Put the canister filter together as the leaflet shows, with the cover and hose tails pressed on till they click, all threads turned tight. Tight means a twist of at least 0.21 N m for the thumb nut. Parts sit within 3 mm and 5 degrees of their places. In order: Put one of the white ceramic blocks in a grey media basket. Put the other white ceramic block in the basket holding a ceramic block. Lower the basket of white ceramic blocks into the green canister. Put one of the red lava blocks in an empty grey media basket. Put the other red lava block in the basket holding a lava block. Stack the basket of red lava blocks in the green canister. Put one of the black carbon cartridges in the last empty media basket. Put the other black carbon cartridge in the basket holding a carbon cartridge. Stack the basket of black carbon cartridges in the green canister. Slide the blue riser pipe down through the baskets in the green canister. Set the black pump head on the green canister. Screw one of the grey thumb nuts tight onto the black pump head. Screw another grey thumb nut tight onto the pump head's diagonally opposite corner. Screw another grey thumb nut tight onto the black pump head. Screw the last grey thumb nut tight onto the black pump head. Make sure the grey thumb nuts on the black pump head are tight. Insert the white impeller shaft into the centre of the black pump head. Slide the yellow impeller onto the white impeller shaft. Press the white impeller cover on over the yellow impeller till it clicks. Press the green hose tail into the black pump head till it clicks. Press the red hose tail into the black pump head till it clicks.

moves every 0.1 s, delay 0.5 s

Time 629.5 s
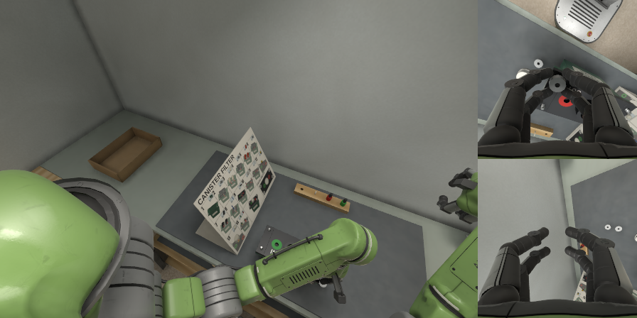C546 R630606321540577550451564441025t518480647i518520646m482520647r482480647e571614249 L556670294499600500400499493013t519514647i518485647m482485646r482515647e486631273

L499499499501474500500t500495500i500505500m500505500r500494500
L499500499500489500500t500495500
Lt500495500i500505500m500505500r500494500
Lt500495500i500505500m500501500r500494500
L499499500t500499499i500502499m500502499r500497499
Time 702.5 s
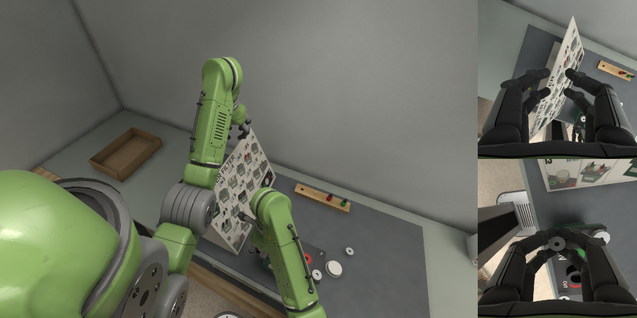C546 R518671314500600499553500585004t518490647i518510646m482509647r482491646e540635246 L495615390510594532599494487022t519519647i518481646m482481647r482519646e472600308

R501499498
hold
hold
hold
R501499499500484500500
R501499499500466500500
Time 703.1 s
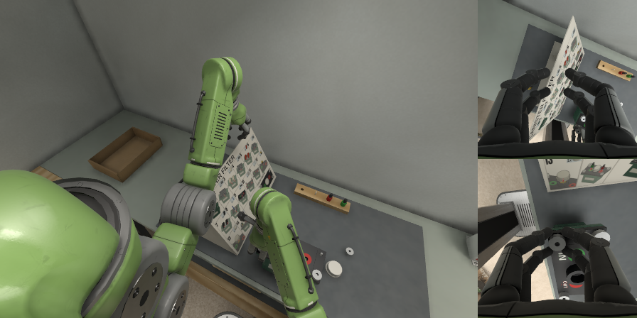C546 R518671314500600499553501585013t519485647i518515647m482515647r482485646e540635246 L495615390510594532599494487022t519519647i518481646m482481647r482519646e473600308

R501499499500454500500
R500500498500448501500
R500500499500445501500
R501499499500445500500
R501499499500445500500
R500500498500445501500
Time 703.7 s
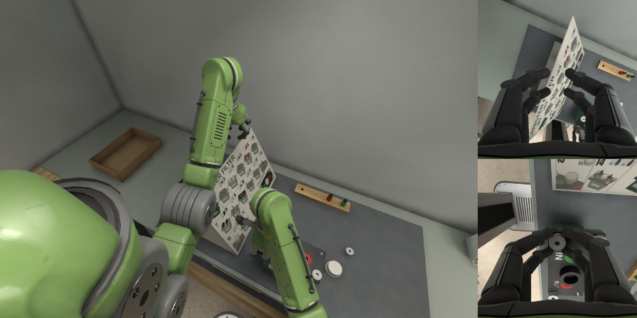C546 R518670314500600499530501595013t519486647i518515647m482515647r482485646e540634245 L495615390510594532599494487022t519519647i518481646m482481647r482519646e473600308

R500499499500445501500
R500499499500446500500
R501499498500446500500
R500499498500445501500
R500500499500444501500
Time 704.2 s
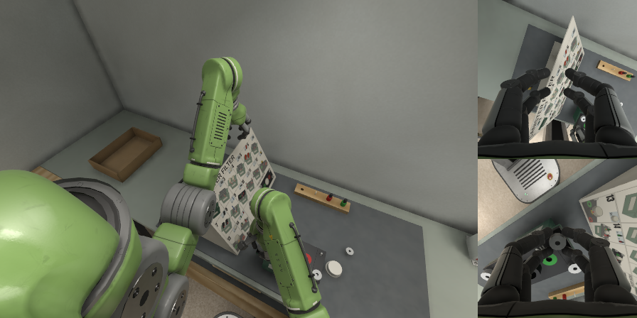C546 R518671314501600499436501577013t519486647i518515647m482515647r482485646e540631244 L495615390510594532599494487022t519519647i518481646m482481647r482519646e472600308

R501500499501445500500
R501499499501445500500
R500499499500445500500
R500499498500445500500
R500499498500445501500
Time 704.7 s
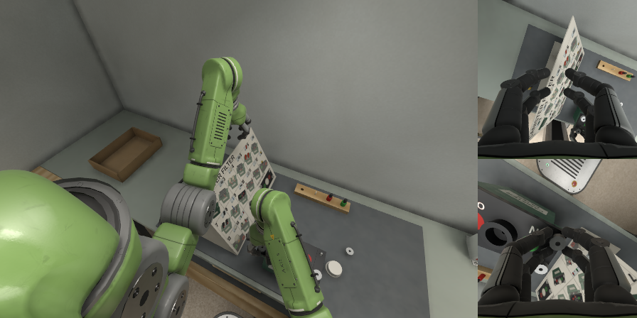C546 R518670314500600499401500484013t519486647i518515647m482515647r482485646e541627243 L495615390510594532599494487022t519519647i518481646m482481647r482519646e472600308

R500500499500445501500
R501499499500445500500
R501499499500445500500
R500499499500445500500
R500499499500445501500
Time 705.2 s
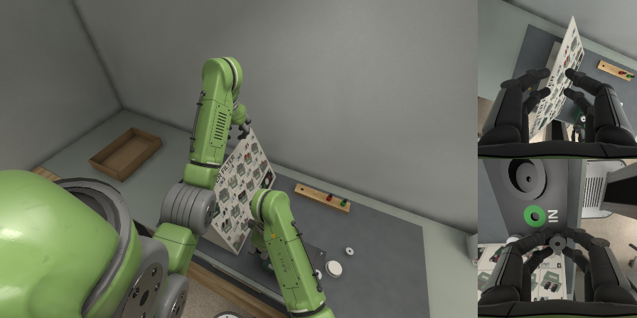C546 R518670314500600499463500407013t519486647i518515647m482515647r482485646e541623242 L495615390510594532599494487022t519519647i518481646m482481647r482519646e472600308

R500500498500445501500
R501500498501445501500
R501499499501445500500
R500499499500451500500e500496501
R500499499500460500500t500503500i500497500m500497500r500502500e500501502
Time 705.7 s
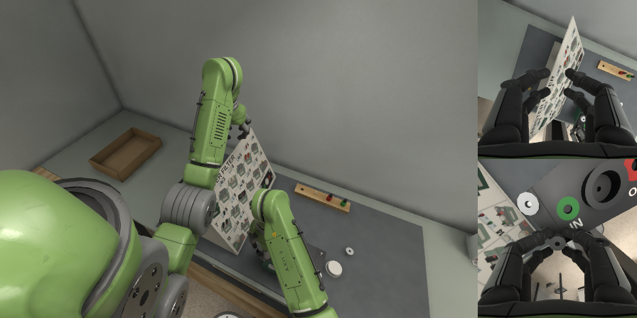C546 R518670314501600499561499421013t519486647i518515647m482515647r482485646e541618242 L495615390510594532599494487022t519519647i518481646m482481647r482519646e472600308

R500499499500476500500t500505500i500494500m500495500r500504500
R500500499500490500500t500505500r500504500
Rt500505500i500494500m500495500r500504500
Rt500505500i500494499m500495500r500504500
R501499498t500505500m500495500r500504500
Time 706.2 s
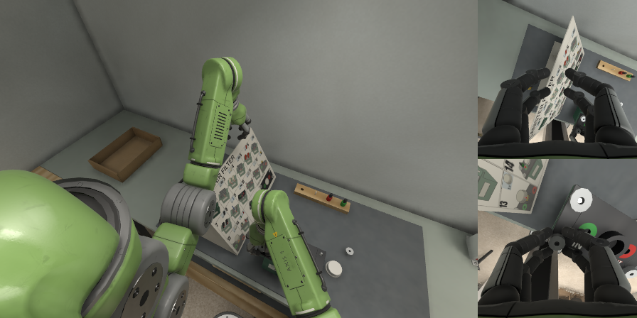C546 R518670314500600499600500509013t519486647i518515647m482515647r482485646e541614241 L495615390510594532599494487022t519519647i518481646m482481647r482519646e472600308

Rm500495500r500505500
R501499499500503500500r500505500
R501499499500516500500t500504498i500496498m500496498r500502499
R501500499500532500500t500505498i500494498m500495497r500503498
R500500498500545500500
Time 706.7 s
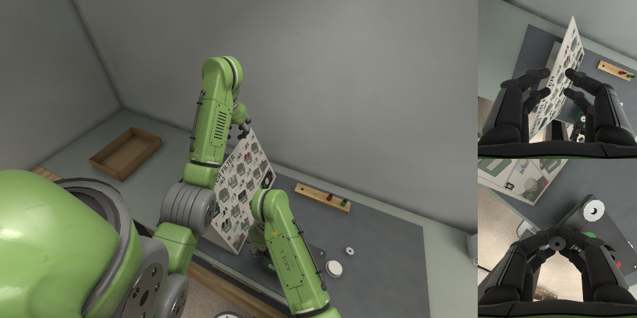C546 R518670314501600499595500531000t519492647i518508647m482509647r482490646e541614241 L495614390510594532599494487022t519519647i518481646m482481647r482519646e473600308

R500499498501552500500m500495498
R500499499501555500500
R500499499500555500500r500503499
R501499499500555499500
R500499499500555499500
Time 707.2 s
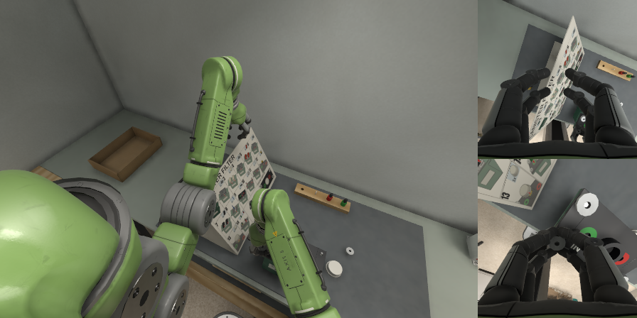C546 R518670314500600499600500507000t519494647i518507647m482507647r482492647e541615241 L495614390510594532599494487022t519519647i518481646m482481647r482519646e473600308

R500499499500556500500
R501499499500555500500
R501499499500555500500
R501500499500555499500
R501499499500555499500
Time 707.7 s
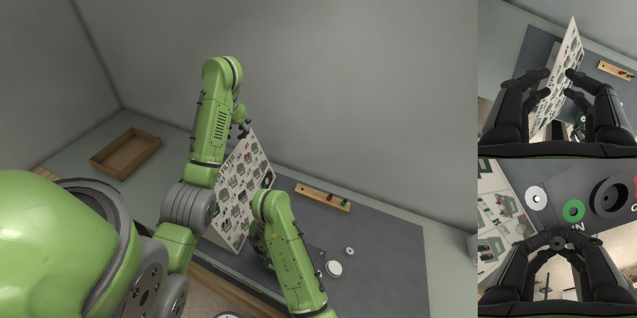C546 R518670314500600499559499420000t519494647i518507647m482506647r482492646e541621242 L495614390510594532599494487022t519519647i518481646m482481647r482519646e473600308

R501499499500556500500
R501499499500556500500
R501499499500555500500
R500499498500555499500
R500499498500556499500e500502501
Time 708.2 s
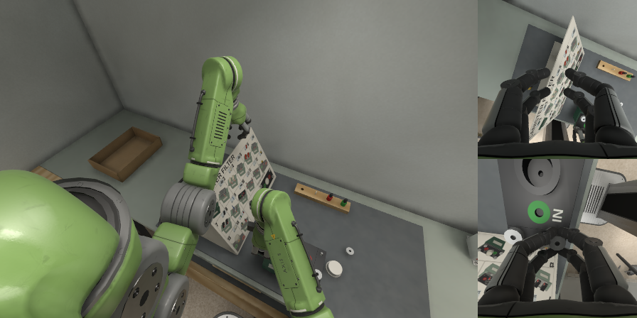C546 R518670314500600499461499408000t519494647i518507647m482507647r482493646e541626243 L495614390510594532599494487022t519519647i518481646m482481647r482519646e473600308

R501499499500555500500
R501499499501555500500e500501501
R501499498501556500500e500500501
R501499498500555500500e500498501
R501499499500555500500e500498502
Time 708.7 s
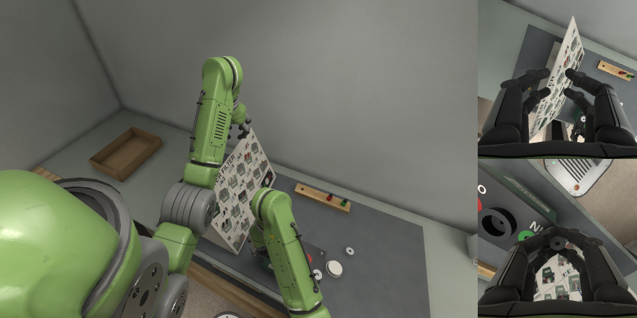C546 R518670314500600499401500486000t519494647i518507647m482507647r482493646e540630244 L495614390510594532599494487022t519519647i518481646m482481647r482519646e473600308

R500499499500556500500e500499502
R501499498500556500500e500500501
R501499498500554499500
R500499499500549499500
R500499499501541500500i500495498
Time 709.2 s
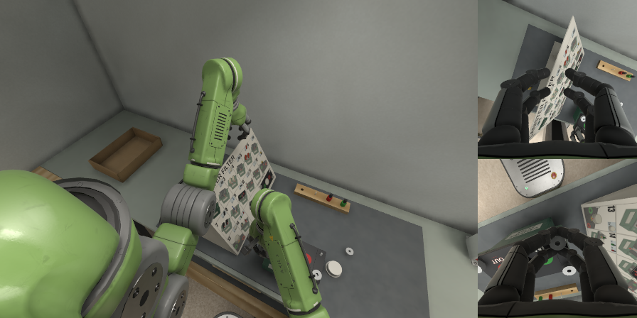C546 R518671314500600499438501578000t519494647i518507647m482507647r482493646e540631244 L495615390510594532599494487022t519519647i518481646m482481647r482519646e473600308

R501499498501525500500t499501499i500498499m500498499r500500499
R501499499500510500500t499496499i500504499m500504499r500496500
Rt499492499i500507499m500508499r500493500
Rt500492500i500508500m500508500r500493501
Rt500494500i500508501r500494501
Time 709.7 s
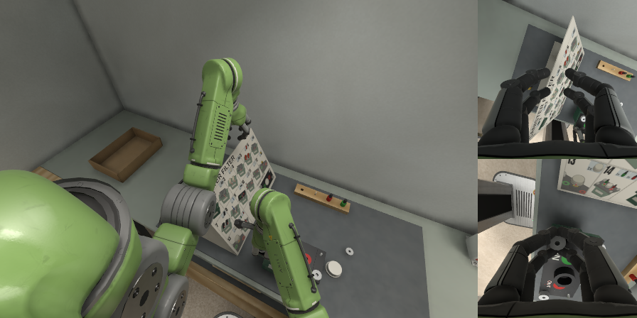C546 R518671314501600499532501595000t519494647i518507647m482507647r482493646e540633245 L495615390510594532599494487022t519519647i518481646m482481647r482519646e473600308

Rt500498500i500503500
R500500498500497500500m500501500r500499500
R500500498500483500500
R500499499500467500500r500501500
R500499499500455500500
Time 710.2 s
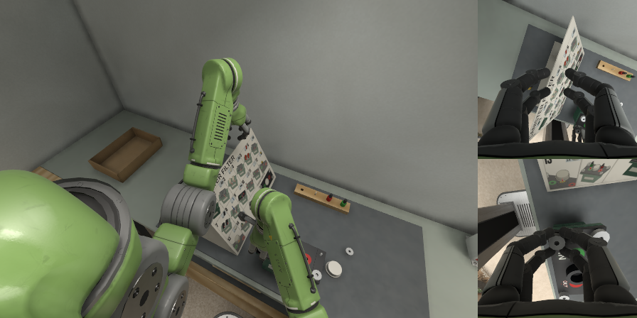C546 R518671314500600499553501585009t518487647i518512646m482512646r482487646e540634245 L495615390510594532599494487022t519519647i518481646m482481647r482519646e473600308

R500499499500449501500
R501500498500446501500
R501499498500445500500
R501500498500445500500
R500500499500445501500
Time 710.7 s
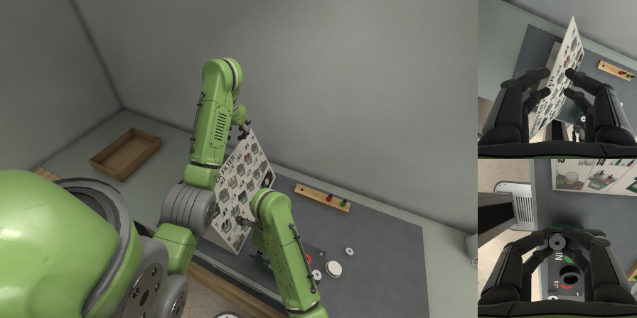C546 R518671314500600499530501595014t518485647i518515646m482515646r482485647e540633245 L495615390510594532599494487022t519519647i518481646m482481647r482519646e472600308

R500499499500445501500
R500499499500445500500
R500499499500444500500
R500499499500445501500
R501500498500445501500
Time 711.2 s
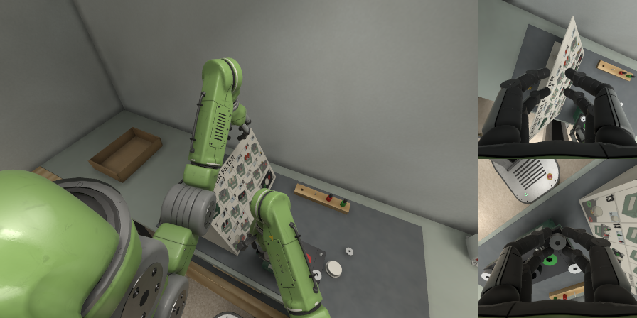C546 R518671314501600499436501577014t518485647i518515646m482515646r482485647e540629243 L495615390510594532599494487022t519519647i518481646m482481647r482519646e472600308

R501500498500445500500
R500499499501445500500
R500499499500445501500
R501500498500445500500
R500499499501445500500
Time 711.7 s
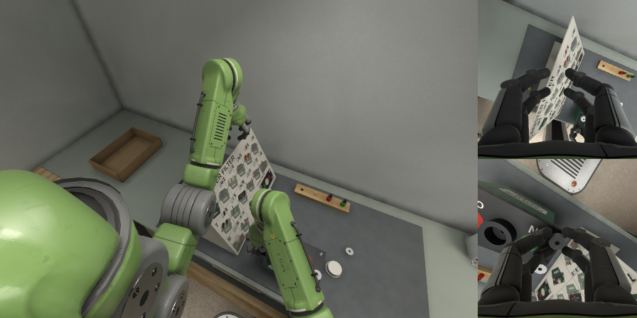C546 R518671314500600499401500484014t518485647i518515646m482515646r482485647e541625243 L495615390510594532599494487022t519519647i518481646m482481647r482519646e472600308

R500499499500444500500
R500499499500445501500
R501499499500445501500
R501499498500445500500
R500499498500445500500
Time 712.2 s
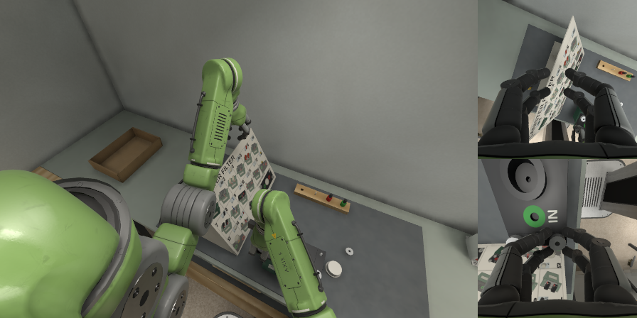C546 R518671314500600499463499407014t518485647i518515646m482515646r482485647e541621242 L495615390510594532599494487022t519519647i518481646m482481647r482519646e472600308

R500500499500445501500
R500500499500444501500e500499500
R501499499501446500500e500503500
R500499498500452500500
R500499499500460500500t500503500i500498500m500497500r500503500
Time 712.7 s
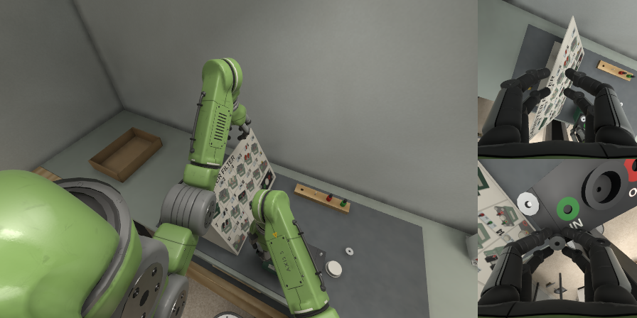C546 R518671314500600499562499421014t518485647i518515646m482515646r482485647e541616241 L495615390510594532599494487022t519519647i518481646m482481647r482519646e472600308

R500500499500475501500t500505500i500496500m500495500r500506500
R501500498500490501500t500505500i500496500
Rt500505500i500495500m500495500r500506500
R500499499t500505500i500495500m500495500r500506500
Rt500506500i500495500m500495500
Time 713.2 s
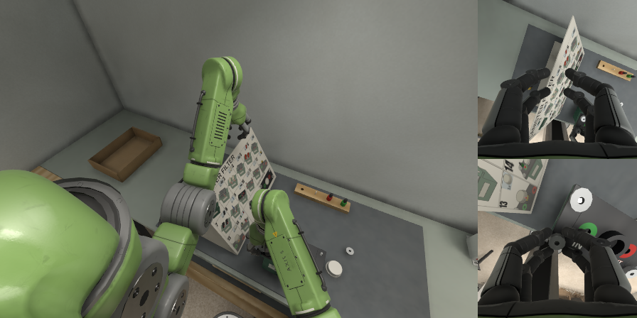C546 R518670314501600499600500508014t518485647i518515646m482515646r482485647e541614241 L495614390510594532599494487022t519519647i518481646m482481647r482519646e472600308

Ri500495500m500495500
R501500499500503500500t500503499i500496499m500496499r500506498
R501500499500516499500t500507497i500492497m500491496r500510496
R501500499500532499500r500509496
R501499499501545500500i500492497m500491496r500509496
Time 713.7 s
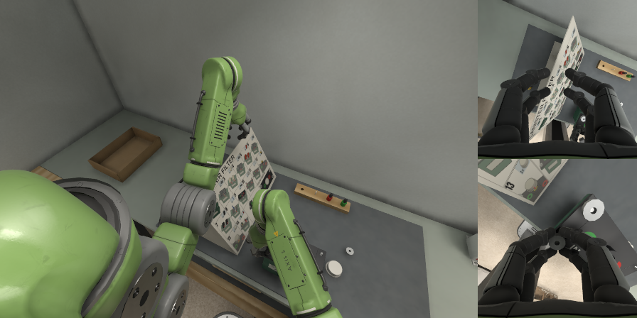C546 R518670314500600499595500531002t518491647i518510647m482509647r482492647e541613241 L495614390510594532599494487022t519519647i518481646m482481647r482519646e473600308

R501499499501552500500i500493497
R501499498500555500500
R501499499500556500500r500510496
R500499499500556499500r500508496
R500499499500556499500r500510496
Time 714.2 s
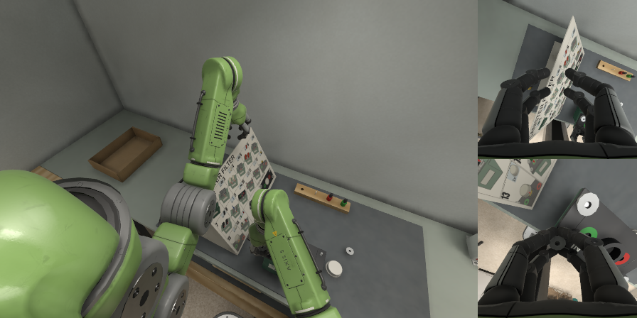C546 R518670314500600499600500507000t519494647i518507647m482507647r482494647e541614241 L495614390510594532599494487022t519519647i518481646m482481647r482519646e473600308

R501499499500555500500
R501499498500556500500
R501499498500556499500
R501499499500555499500
R501499499500555500500
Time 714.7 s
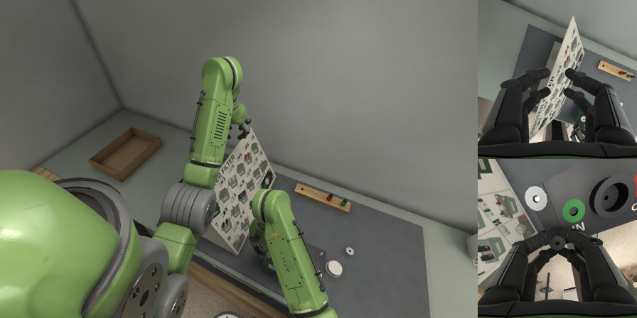C546 R518670314500600499559499419000t519494647i518506647m482507647r482495647e541619241 L495614390510594532599494487022t519519647i518481646m482481647r482519646e473600308

R501499498500555500500
R500499498500556499500
R500499498500556499500
R500499499500555500500
R500499499500555500500
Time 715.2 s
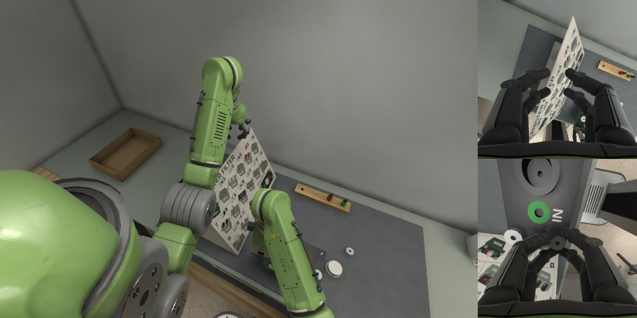C546 R518670314500600499460499408000t519494647i518507647m482507647r482495647e541625242 L495615390510594532599494487022t519519647i518481646m482481647r482519646e473600308

R500499499500556500500e500503502
R500499499500555500500e500499500
R501499499500555499500e500499501
R501499499500556499500e500500500
R500499499501556500500t500506497i500496498m500490496r500504497e500500500
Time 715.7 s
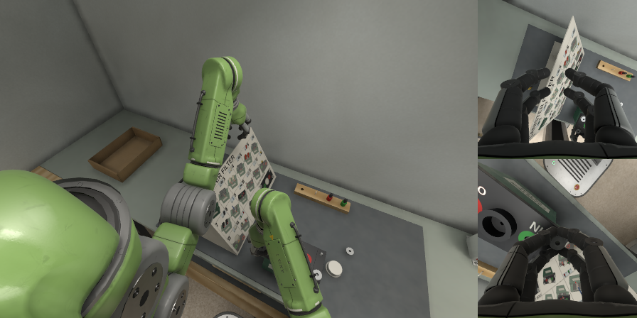C546 R518670314500600499401500488000t519494647i518507647m482507647r482495647e540630244 L495614390510594532599494487022t519519647i518481646m482481647r482519646e472600308

R500499499501556500500
R501499498500556500500i500496498r500504497e500502502
R501498498500555500500t499507497m500492497r500505498
R500499498500549500500r500502499
R500499499500541500500
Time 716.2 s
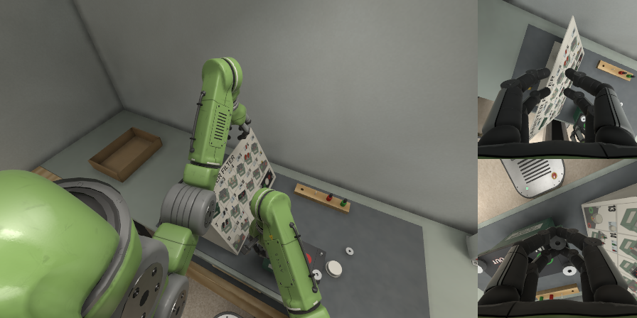C546 R518671314500600499438501579000t519493648i518505646m482509648r482498647e540631244 L495615390510594532599494487022t519519647i518481646m482481647r482519646e473600308

R500499499500525499500m500487495
hold
hold
hold
R501500498501491501500
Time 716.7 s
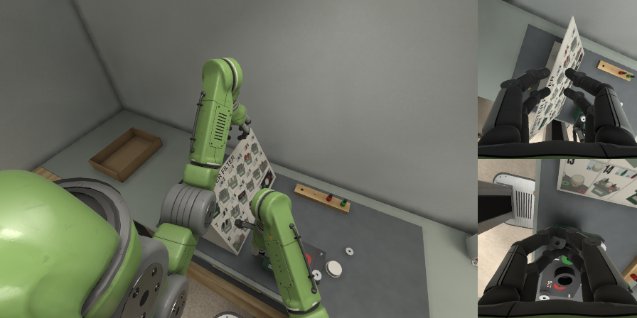C546 R518671314500600499533501595000t519492648i518502645m482511648r482503644e540633244 L495615390510594532599494487022t519519647i518481646m482481647r482519646e472600308

R501500498501478501500
R501500498500467500500
R500501498500460500500
R500501498500457500500
R500500498500458501500r500504499
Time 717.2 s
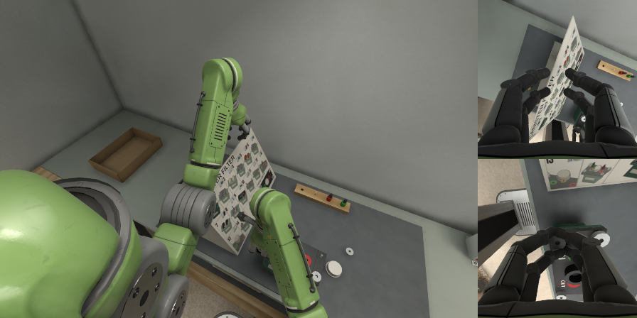C546 R518671314501600499552501586000t519491648i518502645m482514649r482506642e540633245 L495615390510594532599494487022t519519647i518481646m482481647r482519646e472600308

R500500499500465501500r500504499
R500500499500474500500t499502499
R500500498500486500500t499497500i500496498m500498498r500502498
R500500498t499488502i500504499m500508500r500494500
Rt499482502i500509499m500514500r500489499
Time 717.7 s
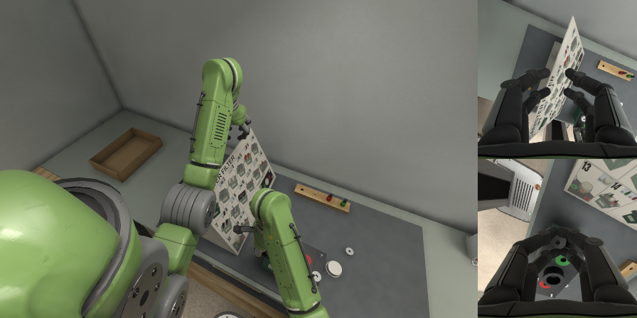C546 R518671314501600499493501600000t519496646i518506646m482507648r482499645e540632244 L495615390510594532599494487022t519519647i518481646m482481647r482519646e472600308

Rt499481503i500509500m500515501r500489500
Rt499485501i500507500m500515501
Rt500496500m500507500
Rt500501500m500501500
R500498500
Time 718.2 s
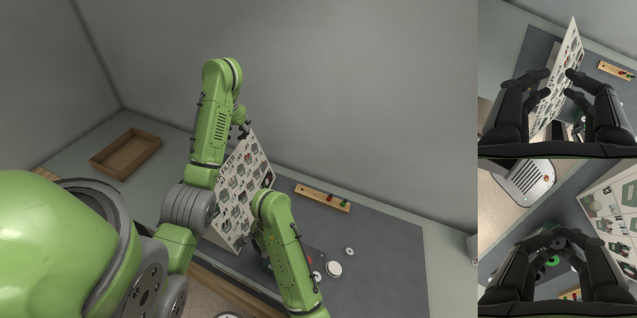C546 R518671314500600499455501589000t519499644i518510647m482505646r482492647e541630243 L495615390510594532599494487022t519519647i518481646m482481647r482519646e473600308

R500491499
R501483499t500499500i500501500m500501500r500499500
R502479499m500501500
R505477500500501500500i500501500
R514482504500504499500
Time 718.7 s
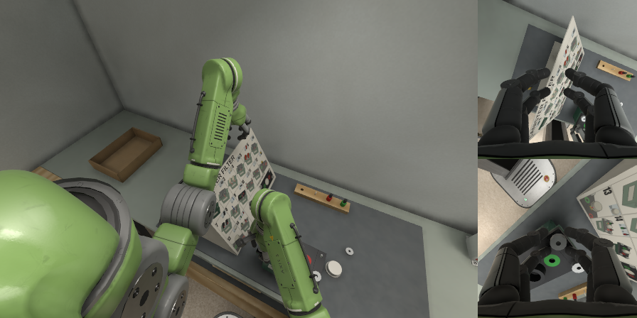C546 R518671314500600499455501589023t518480646i518519646m482521646r482481647e540630244 L495615390510594532599494487022t519519647i518481646m482481647r482519646e472600308

R524489508501507499500
R537491512502511498500
R549492514502515498500
R556494513502517498500
R558497512503517497500
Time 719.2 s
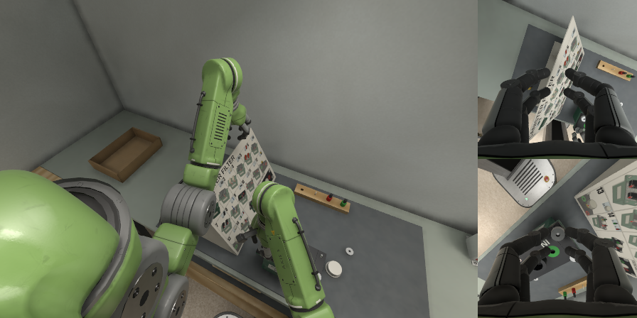C546 R519662314500600500456500590024t518480647i518520646m482520646r482480647e540625245 L495615390510594532599494487022t519519647i518481646m482481647r482519646e472600308

R559500510503517497500
R559504508501517498500
R558509506500516499500
R557514505500514499500
R557519503500510499500
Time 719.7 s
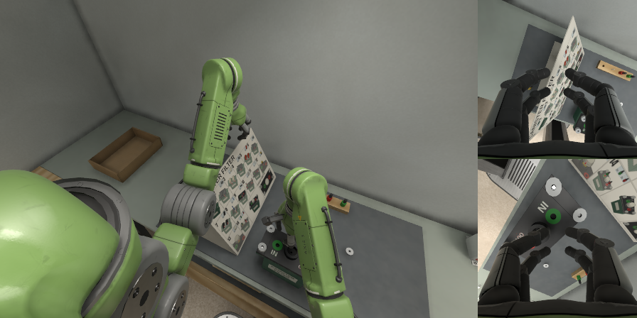C546 R540658321503600502477499597024t518480647i518520646m482520646r482480647e545623248 L495615390510594532599494487022t519519647i518481646m482481647r482519646e472600308

R555524501499506500500
R552529498498503501500
R549532495499501501500
R545535492500500502500
R540535490501499502500
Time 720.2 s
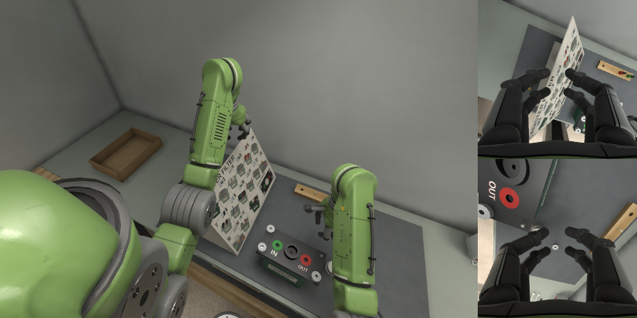C546 R572662326505600502507498600024t518480647i518520646m482520646r482480647e555626253 L495615390510594533599494487022t519519647i518481646m482481647r482519646e472600308

R530529490501499502500
R519521491502499501500
R509511494
hold
hold
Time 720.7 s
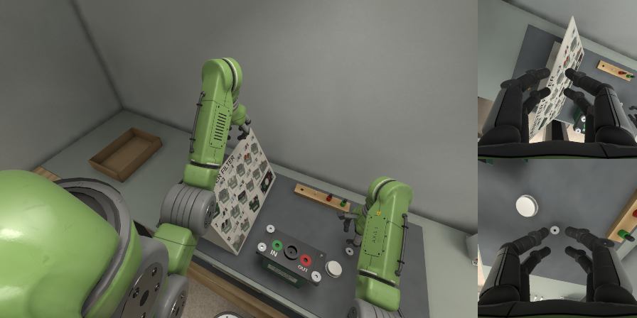C546 R599678324502600498513501599024t518480647i518520646m482521646r482480647e565630256 L495615389510594532599494487022t519519647i518481646m482481647r482519646e472600308

hold
hold
hold
R499499500
hold
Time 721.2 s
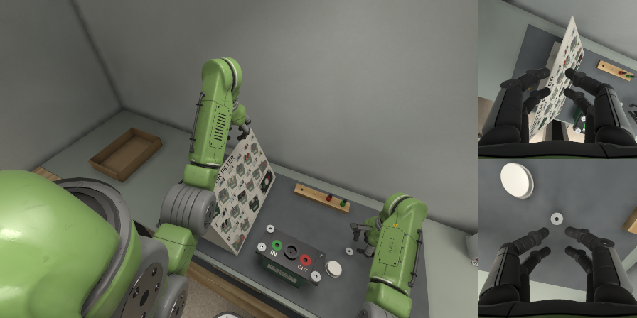C546 R609687321500600500512500599024t518480647i518520646m482521646r482480647e569632255 L495615389510594533599494487022t519519647i518481646m482481647r482519646e472600308

hold
hold
R494510499e498509500
R488521499
R488525499500501501500
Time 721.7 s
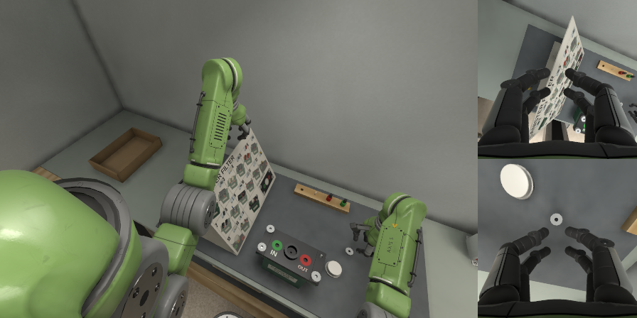C546 R609687321500600500512500599024t518480647i518520646m482521646r482480647e569632255 L495615389510594532599494487022t519519647i518481646m482481647r482519646e472600308

R491521500
R494519499500500500500
R497516499
R498515499
R499514499
R500508499
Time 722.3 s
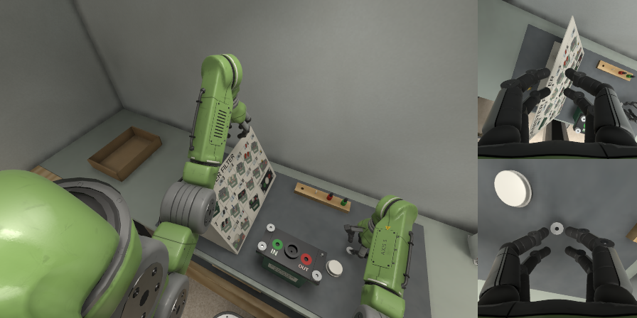C546 R605693321500600500513500599024t518480647i518520646m482521646r482480647e567633254 L495613389510594532599494487022t519519647i518481646m482481647r482519646e472599308

hold
hold
Rt500503500i500497500m500498500r500503500
Rt500505500i500495500m500495500r500505500
Rt500505500r500505500
